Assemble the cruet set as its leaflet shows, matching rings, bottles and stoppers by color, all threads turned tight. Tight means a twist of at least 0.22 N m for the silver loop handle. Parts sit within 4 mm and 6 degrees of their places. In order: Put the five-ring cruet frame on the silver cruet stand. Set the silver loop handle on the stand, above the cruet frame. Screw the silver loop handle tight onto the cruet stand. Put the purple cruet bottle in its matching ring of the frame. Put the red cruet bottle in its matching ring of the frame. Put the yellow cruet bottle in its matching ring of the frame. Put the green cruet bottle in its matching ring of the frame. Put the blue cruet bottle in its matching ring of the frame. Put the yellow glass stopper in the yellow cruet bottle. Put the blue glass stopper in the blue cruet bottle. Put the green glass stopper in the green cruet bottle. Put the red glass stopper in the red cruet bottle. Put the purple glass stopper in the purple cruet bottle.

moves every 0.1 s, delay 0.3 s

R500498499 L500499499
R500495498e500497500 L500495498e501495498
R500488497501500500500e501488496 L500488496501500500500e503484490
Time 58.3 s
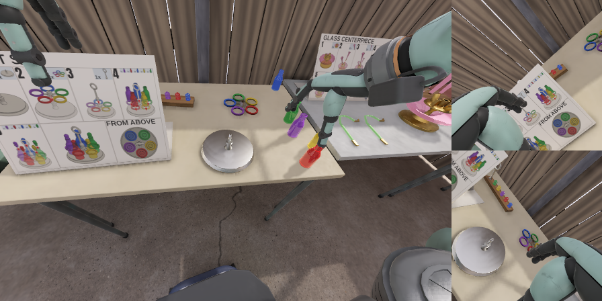C551 R541545305500600500470500595081t513490603i518589604m503590605e619524276 L452522299500600500530500405080t513510603i518411604m503410605e396500241 E482535

R501480496e501480495 L501479495e504474486
R501474495e500477497 L500473495e506469486
R500472497e499476499 L500471497e506470488
R499476499e499479500 L499477499e505475492
R499480501e499481499 L499481501e503478494
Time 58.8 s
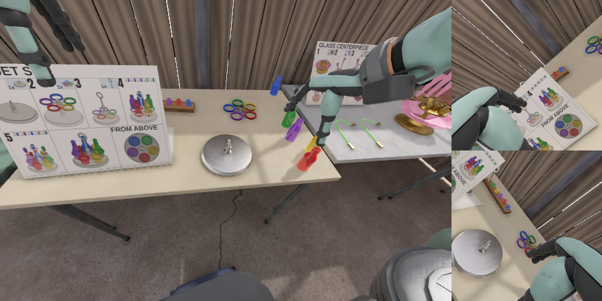C550 R540545308500600501470499595081t513490603i518589604m503590605e618525277 L452522301500600501530501405080t513510603i518411604m503410605e397499240 E482535

R499482501e500481498 L499482500e503479495
R499481499e500480498 L499482499e503479495
R499480498e500479498 L499481499e504478495
R499480499e500479498 L499481499e504478495
R499483500e500480498 L499483500e504479496
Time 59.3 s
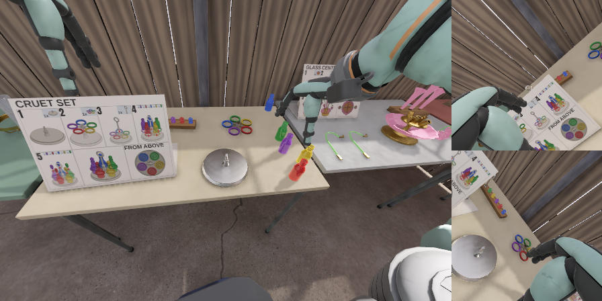C546 R537547316500600500469500595081t513490603i518589604m503590605e615527284 L449525309500600500531500405080t513510603i518411604m503410605e397499242 E482535

R499488501500500500500e501482498 L499489502500500500500e502482498
R499496501e500490499 L499497502e501491500
hold
R500499500500500500500
L499496499500500500500
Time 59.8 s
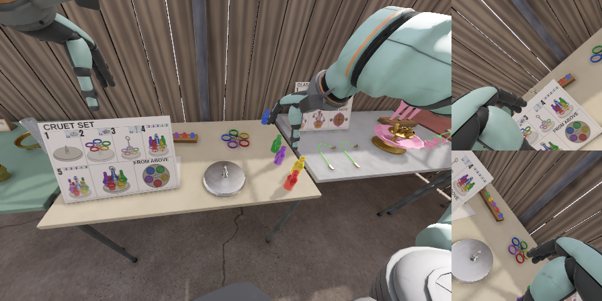C543 R534553324500600500469500595081t513490603i518589604m503590605e613530290 L446530317500600500531500405080t513510603i518411604m503410605e397501246 E482535

hold
B501500499
B507501493
B519503482
B532505470
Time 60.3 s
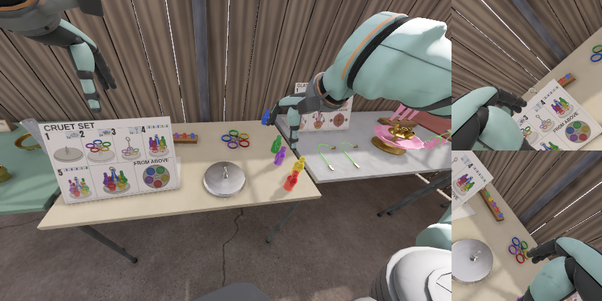C543 R534553324500600500469500595081t513490603i518589604m503590605e613529289 L446531317500600500531500405080t513510603i518411604m503410605e397500246 E482535

B543506459
R496501506 B551506452
B555507448
B555507448
B551506452
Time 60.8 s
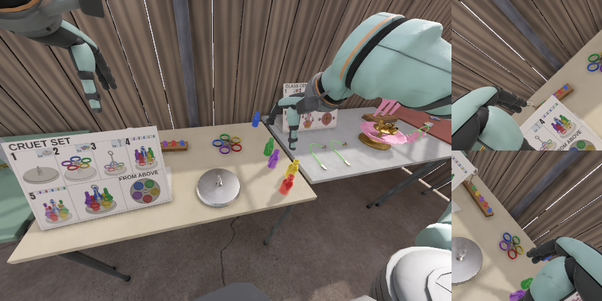C543 R534553325500600500469500595081t513490603i518589604m503590605e613529291 L446531317500600500531500405080t513510603i518411604m503410605e397500243 E482535

L503496494 B543505459
B532504469
B520503481
hold
hold
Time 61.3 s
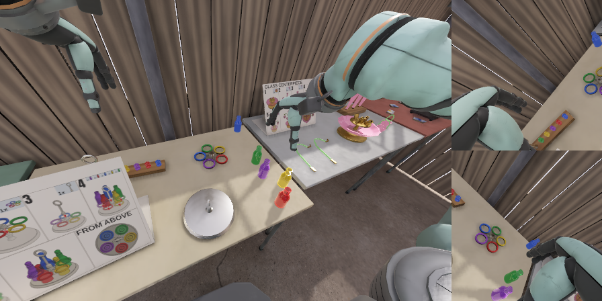C543 R535553323500600500469500595081t513490603i518589604m503590605e614528287 L446531316500600500531500405080t513510603i518411604m503410605e398499241 E482535

hold
hold
hold
hold
hold
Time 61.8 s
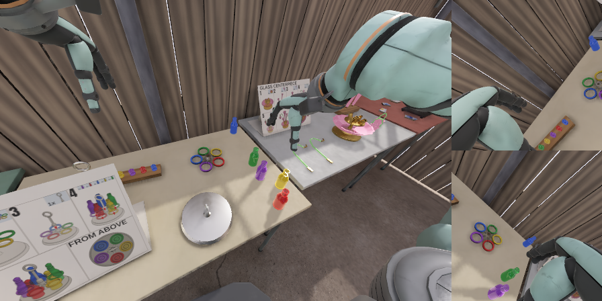C543 R534553323500600501469499595081t513490603i518589604m503590605e613528290 L446530316499600500531501405080t513510603i518411604m503410605e396500246 E482535

hold
hold
hold
hold
Li499500500m500508500
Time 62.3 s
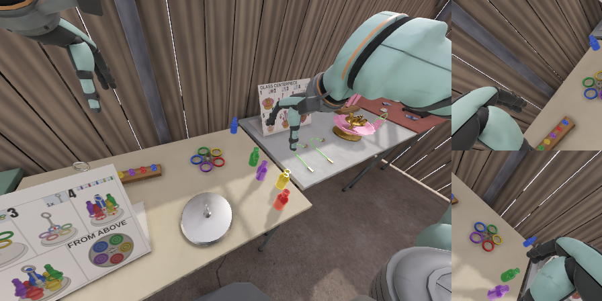C543 R534553324500600500469500595081t513490603i518589604m503590605e613528289 L446531316500600500531500405080t513510603i518411604m503410605e397500246 E482535

Li497500500m500529494
Li496500500m501546476
Li496500500m502542464
Lm503523468
hold
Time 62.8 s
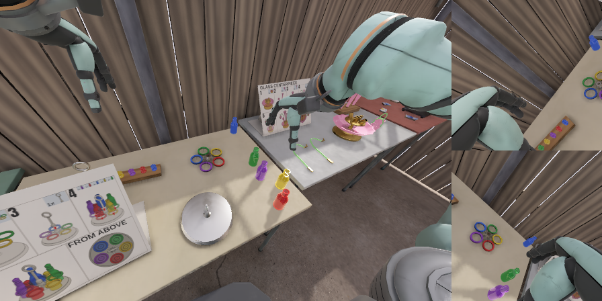C543 R534553324500600500469500595081t513490603i518589604m503590605e613529289 L446531317500600500531500405077t513510603i516411604m503430603e397500246 E482535

Lm500502493
Lm500501495
Lm500500496
hold
Ri501500500m501500500
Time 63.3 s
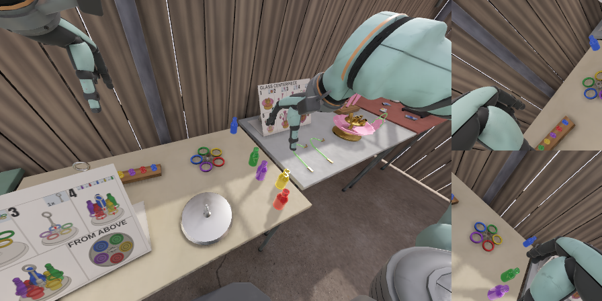C543 R534553324500600500469500595081t513490603i518589604m503590605e613528290 L446531317500600500531500405060t513511603i513412604m505463566e397500246 E482535

Ri502500500
Rm502500500
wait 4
R497503502t500503501i500494501m500496500
R493509507500499500500t500509501i500488501m500491500
R486518515500497500500t500511501i500486501m500488500
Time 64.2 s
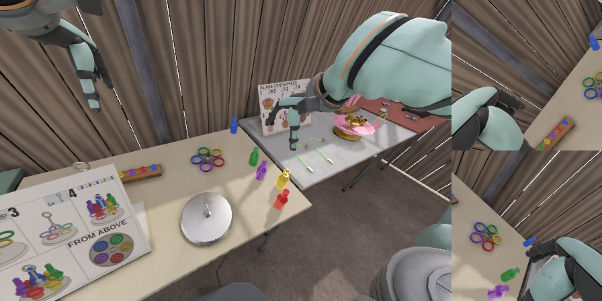C543 R534553324500600500469500595081t513490603i520589604m506590605e613528290 L446531317500600500531500405060t513511603i513412604m505463562e397500246 E482535

R480527522500496500500t500512500i500489500m500488500
R477533527500496500500t500511500i500489500m500488500
R475536530501496500500t500511500i500490500m500488500
R474537530501496500500t500506500i500496500m500495500
R474537529501496500500t500504500i500497500m500495500
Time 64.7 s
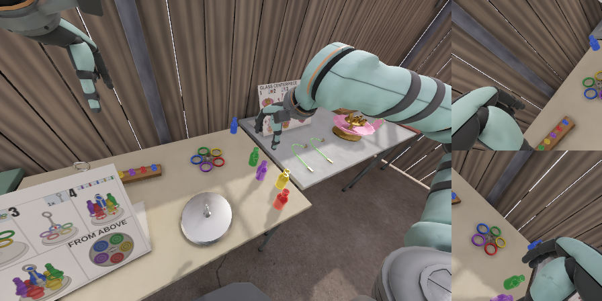C543 R528563332500600499465501594059t513503605i520573606m505576605e609534297 L446531317500600500531500405060t513511603i513412604m505463562e397500246 E482535

R474537529501496500500t500504500m500497500
R474537530501495501500t500499500i500499500m500499500
R474537530501495501500t500510499i500494499m500495499
R475538530502496500500t500502500i500499500m500499500
R475538530502496500500t500508499i500496499m500495499
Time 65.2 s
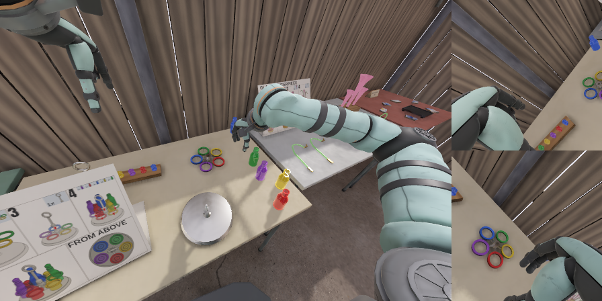C543 R514584349501600499458501591041t513512605i520565606m505566605e597551310 L446530316500600500531500405060t513511603i513412604m505463562e397500246 E482535

R474538530501496501500t500498500i500502500m500501500
R474537531501496501500
R475537531501496500500
R475537530501497500500
R475536530502497501500i500501500
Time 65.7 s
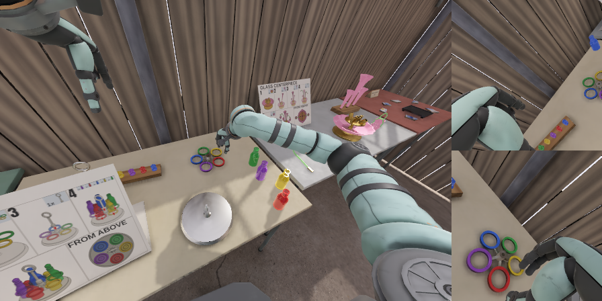C543 R500606366500600499450501587034t513517604i520562605m505563605e581567316 L446530316500600500531500405060t513511603i513412604m505463562e397500246 E482535

R476533529502497501500
R479529526502497500500
R485521518
R491512510501499500500
R496504504
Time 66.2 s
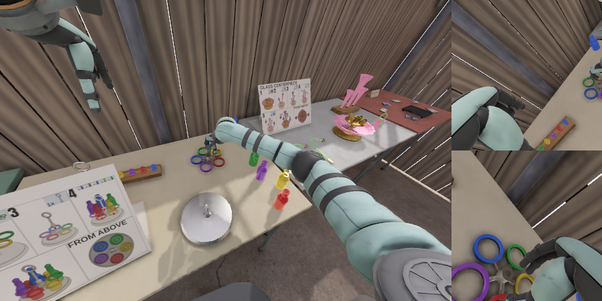C543 R486626382500600499445501583038t513514604i520564605m505564605e560578318 L446530316500600500531500405060t513511603i513412604m505463562e397500245 E482535

hold
hold
R501498499
hold
hold
hold
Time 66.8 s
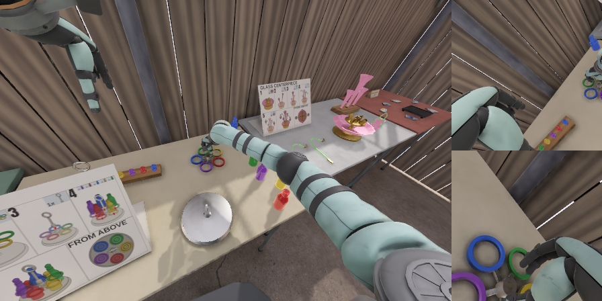C543 R483631387501600500444500583038t513514604i520565605m505564605e550579318 L446530316500600500531500405060t513511603i513412604m505463562e397499245 E482535

R501496498
hold
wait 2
R500502499
R500507499
R500511498500500501500
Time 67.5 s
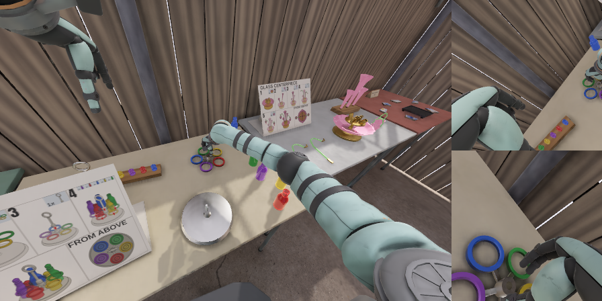C543 R483631387501600500444500583038t513514604i520565605m505564605e550579318 L446530316500600500531500405060t513511603i513412604m505463562e397500245 E482535

R501512499t500503500i500498500m500498500
R501511499t500505500i500496500m500496500
R501508498t500505500i500496500m500496500
R500503498501500500500t500504500i500496500m500496500
Rt500504500i500496500m500496500
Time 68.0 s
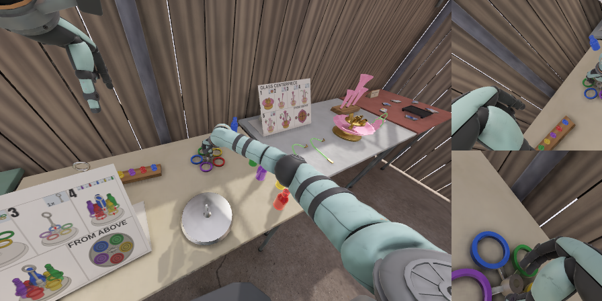C543 R483636387500600500444500583037t513515604i520564605m505564605e549581317 L446530316500600500531500405060t513511603i513412604m505463562e397500245 E482535

Rt500504500i500496500m500496500
Rt500504500i500496500m500496500
Rt500504500i500496500m500496500
Rt500499500i500496500m500496500
Ri500496500m500498500
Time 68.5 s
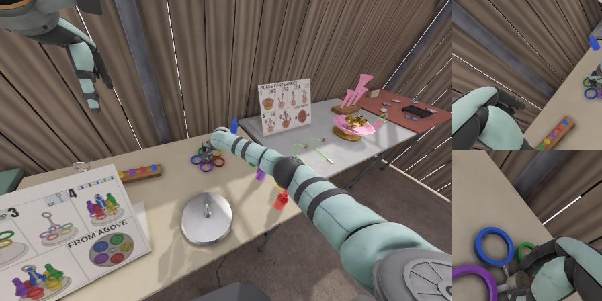C543 R483638387500600500444500583024t513521604i520558605m505558605e548582316 L446530316500600500531500405060t513511603i513412604m505463562e397500245 E482535

Ri500495500m500501500
Ri500495500
Rt500504499i500499499m500498499
Rt500509498i499498499m500496499
Rt500506499i500500499
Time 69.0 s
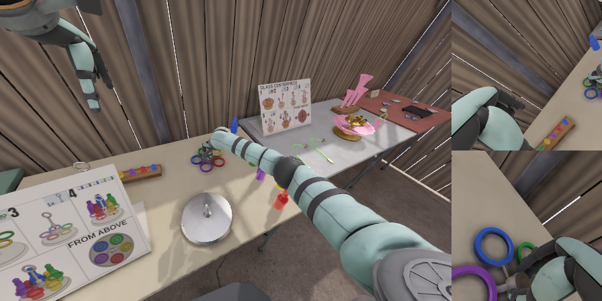C543 R483638387500600500444500583020t513521605i520552605m505555605e548582316 L446531316500600500531500405060t513511603i513412604m505463562e397500245 E482535

Ri500498499
R501498498t501506499
Rt501507499i499497499m500497499
hold
Ri499496499m500496498
R501498499t500507498
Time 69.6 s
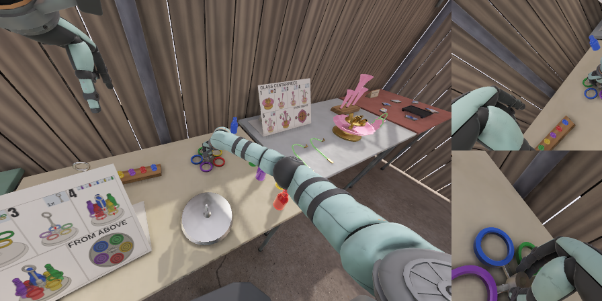C543 R483638387500600500444500583018t513522604i520552605m505554605e548582316 L446530316500600500531500405060t513511603i513412604m505463562e397500245 E482535

R501496499 L498501500t500495501i500506501
R501492498 L494505501t500489501i500511501
R501488493500499500500 L486511504t500488501i500512500
R501487485500497500500 L477519507t500487500i500508499
R502484476500494500500 L469527509t500488500i500508499
R503480467500492500500t501509498 L464531510500499500500t500488500i500511500
R505476460500491500500t501510498m499495499 L463532511t500488500i500512500
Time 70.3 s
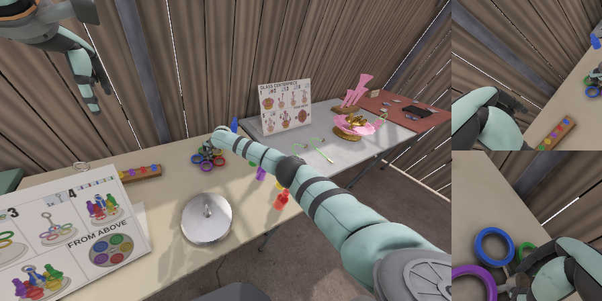C543 R483636386500600500443500582017t513523604i520552605m506554605e550582316 L443533317500600500531500405045t513501605i513424606m505463562e395502245 E482535

R506473456499489500500t501511498i499496499 L463533512t500490500i500512500
R505472455499489500500 L462533512t500492500i500505500
R505470455499489500500i499495499m500494498e524487500 L462533512t500498500i500505500
R505471455499489500500e522485500 L462533512501499500500t500497500
R505473454499489500500 L462533512t500498499
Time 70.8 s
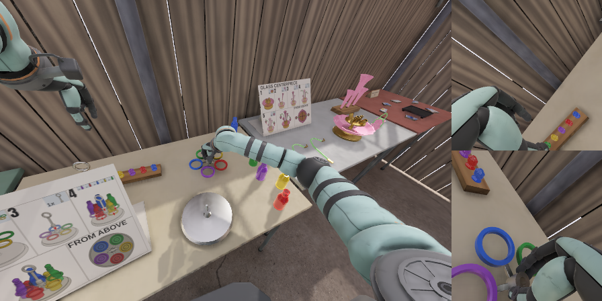C543 R485626368500600501431499573017t513523604i520552605m505554605e567581316 L424551324500600500532499405020t513484605i513439605m505463562e384514243 E482535

R504478452499489500500 L463533512t500493498i500507498m500500498
R503485450499489500500 L464534511t500499500i500501500m499500500
R503492449499490500500 L464534511t500497500i500504499m500500499
R502499448499490499500 L464533512500499500500t500494499i501506499m500500498
R502503451499491499500 L463533513t500501501i500497501m500500501
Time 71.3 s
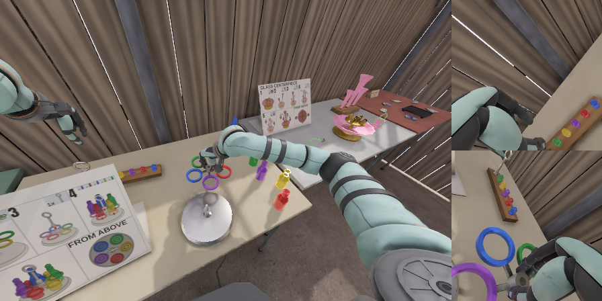C543 R487612344499600501418499558017t513523605i519552605m505554605e580575315 L403570332500600500532500405011t513478604i513445605m505463562e378527241 E482535

R502505458499493500500 L463533513
R501506467499494500500t499510497i500495498 L465531512m500500502
R500504478499496500500 L468528511501499501500t500502500
R500502488 L474522509
R501500495 L484514506
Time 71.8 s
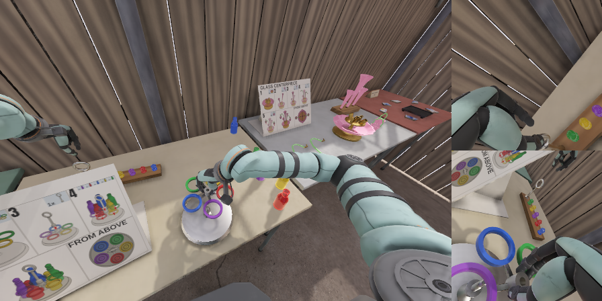C543 R489612318500600501410499543017t513523605i519552605m505554605e584576313 L382590339501600499533499406009t513476604i513445605m505464562e376538244 E482535

L493506503
L498501500
hold
hold
hold
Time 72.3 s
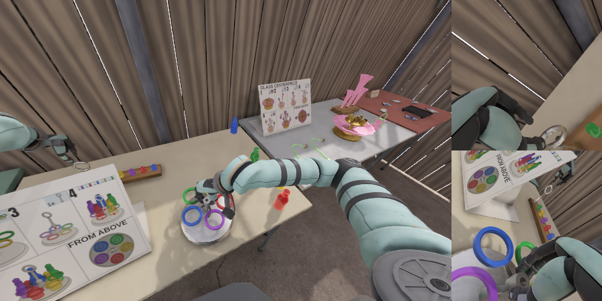C543 R489614312500600500408500540017t512523604i520551605m505554605e584578312 L369601343500600499534499406012t513478604i513443606m505463562e377546247 E482535

Rt502510497i499497499m500494497
hold
L502496499
R500499500 L503495499
hold
R501498499 L501498498
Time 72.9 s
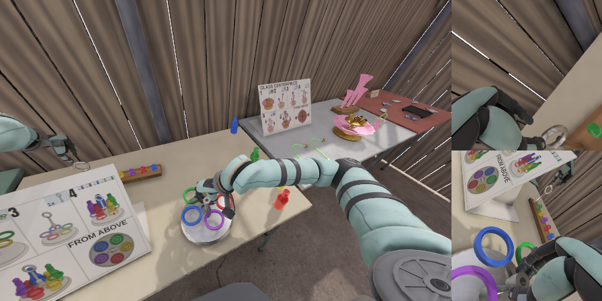C543 R489614312500600500408500540017t513523604i520552605m505553605e584578313 L369601343500600500534500406012t513478604i513443606m505463562e377546247 E482535

hold
Rt500511497i499496499
R500499499 L501501499
R500500498501500500500t500512497 L501505499e502501503
R500501498 L501509499
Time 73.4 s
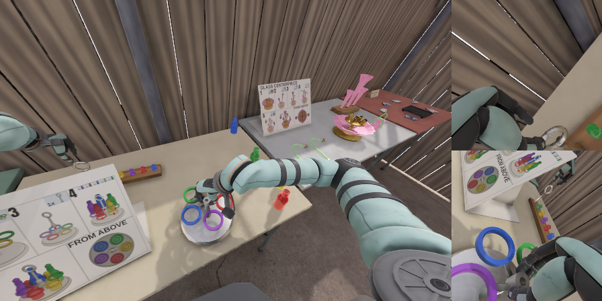C543 R489614312500600500408500540017t513523604i520552605m505553605e583578313 L370600343500600500534500406012t513478604i513443606m505463562e377545247 E482535

R500502498 L501512499t500498500i500503500
R501503499 L501512498t500495500i500506500
R501504500 L501509498501501500500t500495500i500507500
R501506499 L501505499t500495500i500507500
R501508498 L501501499500500500500t500496500i501507500
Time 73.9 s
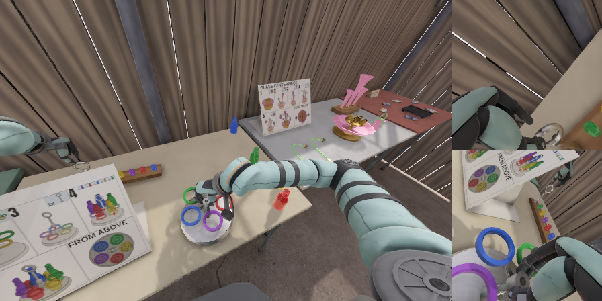C543 R488616312500600501408500540017t513523604i520552605m505554605e583579312 L370605343500600500534500406011t513478604i513444606m505463562e377547248 E482535

R500510499 Lt500496500i501507499
R500512499 Lt500496500i501506499
R501511499 Lt500497499i501505498
R501509499 Lt500492497i501509497m500500498
R501505499 Lt501487495i502513494m500500497
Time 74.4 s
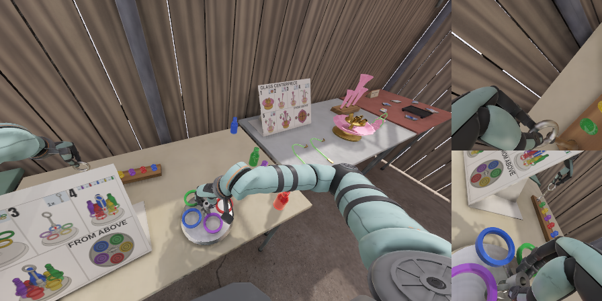C543 R488621312500600501408500540017t513523604i520552605m505554605e583582311 L370608343500600500533500406001t513472605i514453606m505463562e377548248 E482535

Li502513495
Lm500500497
hold
R500499499t499510498 Lm500500497
Rt500504499i500498499m500497499 L501493499t502488496
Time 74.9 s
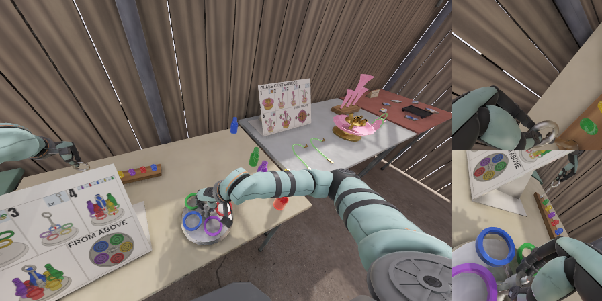C543 R488625312500600501408500540017t513523604i520552605m505554605e584585309 L370608343500600500533500406000t513470604i514455606m505463560e377548248 E482535

Rt501500500i500501500m500501500 L501487499
R501494499t500499500 L504479497500501500500m500500498
R501489499t500499500i500502500m500502500 L508471495500503500500
R501484499t500498500i500503500m500502500 L516467492500507500500
R502480499t500502500i500499500m500499500 L528467488500512500500m500500498
R505481498501498502500t500503500i500499500m500499500 L538470487500516500500
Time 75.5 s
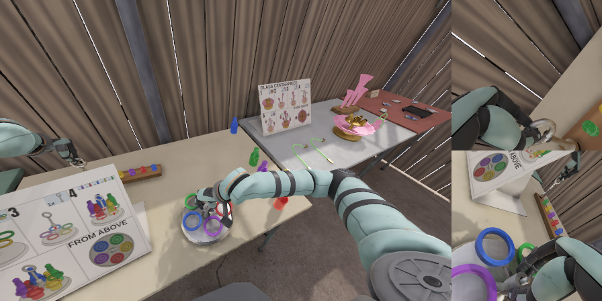C543 R488625312500600501408500540020t513522605i520553605m505555605e584585309 L370603343500600500533500405000t513467603i514459605m505463556e377546247 E482535

R510485497502496504500t500507499i500497500m500498500 L545475488500518500500
R517487496502494506500t499504500m500498500 L550480491500518500500m500499499e502490501
R524489495503492509500t500503500i500499500m500499500 L554485493499519499500
R528495493504491512500t500499500 L555489495499519499500
R528504491504491514500t500501500i500499500m500499500 L556492497500519500500
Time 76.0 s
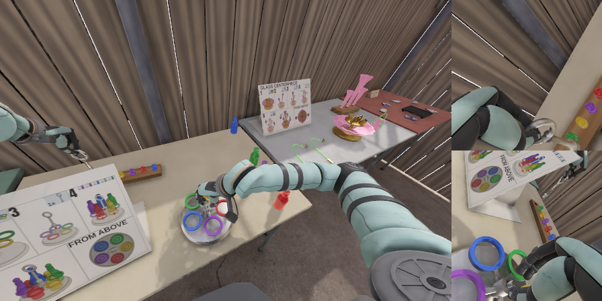C543 R490616311497600502407496537017t513524604i520553605m505555605e587580311 L386588337499600501510501401000t513467603i514459605m505463553e375539241 E482535

R526514489503491514500t500506498i500497499m500497499 L556494497500519500500
R523522486503491514500t500499500i500501500m500501500 L555496495500518499500
R517524484502492513500t500499500i500501500m500500501 L554496493500518499500
R512521484501494511500m500500501 L553496491500519499500
R508514488501496507500 L552496488500519499500e512498518
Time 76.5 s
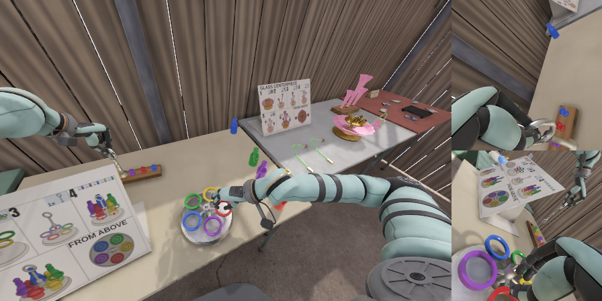C543 R503617308474596506406473521011t513528604i520551605m505553605e609577295 L415583336499600500475500403000t513467603i514459605m505462553e377537246 E482535

R506509492501497504500 L552495484500518500500e512498517
R503504496 L551495481500518500500e512501517
R501500498500499501500 L550496479500519499500e513502517
L549497477500519499500e515501518
L549499476499518500500
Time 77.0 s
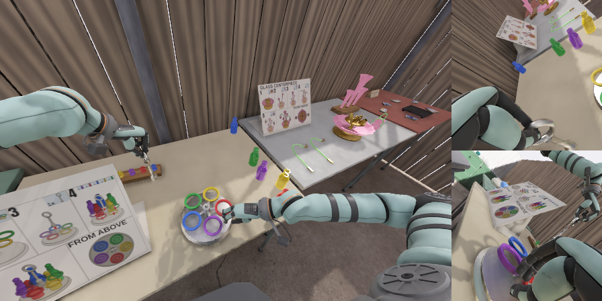C543 R509626301457590506410457510013t513527604i520552605m505552605e617575285 L444582330499600501443500418000t513467603i514459605m505462553e383537255 E482535

R499503499 L549502477499518500500
R499508499 L547504479500518499500t502490497i501508497
R499515498 L541506482500516499500
R499520498 L534505486500513499500
R499518499 L523504490500509499500
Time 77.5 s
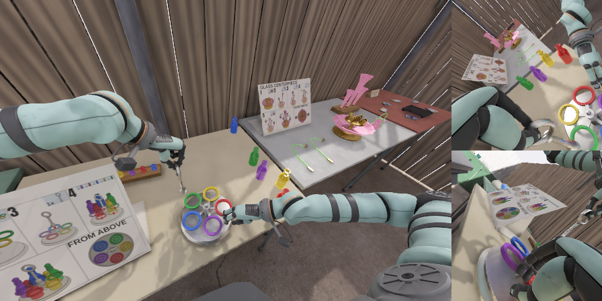C543 R509627301457590505411456510013t513527604i520552605m505552605e617575286 L472581318499600500418499442000t513467603i514459605m505462553e391537265 E482535

R500513499 L514503493500505499500i502510496
R499509499 L506501496500503500500
R499507499 L501499498500501500500
R500508499
R500510499 L499499499
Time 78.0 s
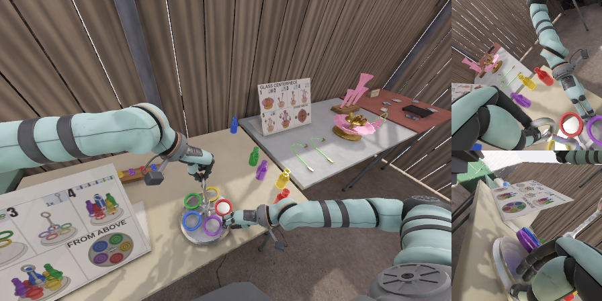C543 R509637301456590505411456510013t513527604i520552605m505552605e615580285 L488585312500600500408500461000t513467604i514458605m505462553e400540273 E482535

R500510499
hold
R499510499i500498500m500498501
Rm500497502
Ri500497501
